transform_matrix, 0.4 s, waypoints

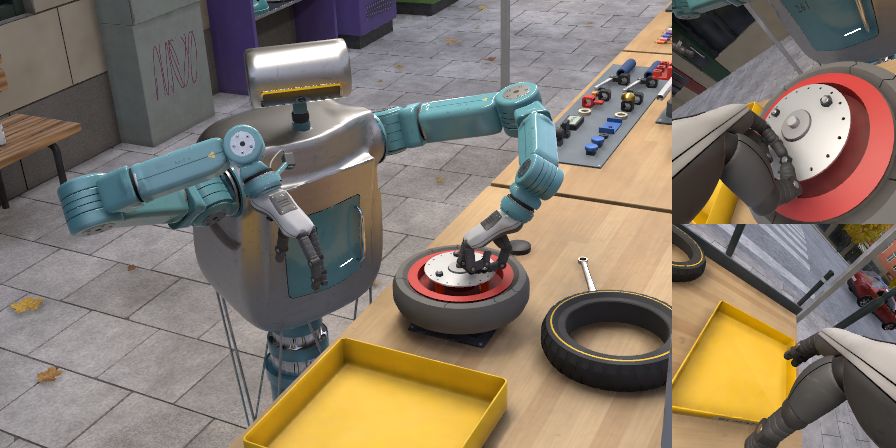R 447 -261 266, 0 0 -100, 100 0 0, 96, tips 15 -12 123, 21 106 124, 4 106 125. L 497 126 115, 0 1 -100, 45 89 1, 2, tips 17 -34 106, 19 -58 107, 7 -43 70. Base. Camera 1616 -1013 1020, -73 52 -44, 61 79 -8
right matrix: 0.004 1.000 -0.002 0.447 1.000 -0.004 0.004 -0.261 0.004 -0.002 -1.000 0.266; gripper: 0.096; thumb: 0.015 -0.012 0.123; index: 0.021 0.106 0.124; middle: 0.004 0.106 0.125
left matrix: -0.892 0.451 0.003 0.497 0.451 0.892 0.011 0.126 0.002 0.011 -1.000 0.115; gripper: 0.002; thumb: 0.017 -0.034 0.106; index: 0.019 -0.058 0.107; middle: 0.007 -0.043 0.070
base: 0.000 0.000 0.000

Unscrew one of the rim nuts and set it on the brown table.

right matrix: 0.006 1.000 -0.001 0.447 1.000 -0.006 0.004 -0.262 0.004 -0.001 -1.000 0.265
left matrix: -0.934 -0.359 0.000 0.497 -0.359 0.934 -0.001 0.128 0.000 -0.001 -1.000 0.117; gripper: 0.000; thumb: 0.018 -0.036 0.105; index: 0.019 -0.054 0.105; middle: 0.007 -0.043 0.065
